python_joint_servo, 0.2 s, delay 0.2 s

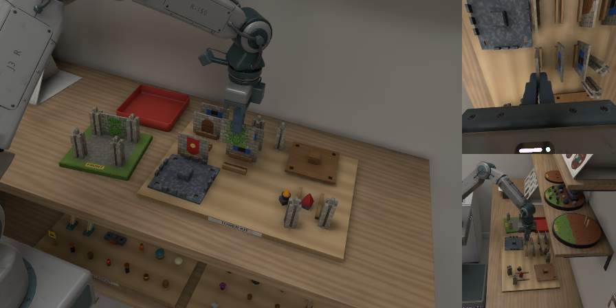R joints -3 42 -43 87 31 63 41, 579 -233 144, 1 -1 -100, 100 6 1, 3. Torso joints 532. Camera -165 -442 685, 75 22 -63, 35 -93 9
arm.servo_j([-0.061, 0.735, -0.750, 1.516, 0.538, 1.096, 0.708])
arm.gripper.move(0.003)
torso.move(0.532)

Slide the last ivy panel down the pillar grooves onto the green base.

arm.servo_j([-0.171, 0.617, -0.724, 1.628, 0.438, 1.055, 0.577])
arm.gripper.move(0.000)
